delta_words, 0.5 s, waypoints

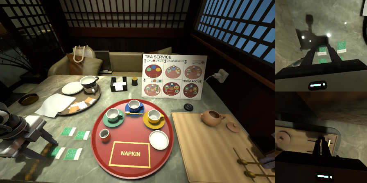R 526 491 113, 0 100 0, -6 0 -100, 6. L -397 482 162, 0 100 1, 5 -1 100, 55. Base. Camera 515, 0 66 75, 100 0 0

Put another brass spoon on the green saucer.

R left 34 up 89 away 10 tipaway 0 close 6 L right 0 tipaway 0 B500500500
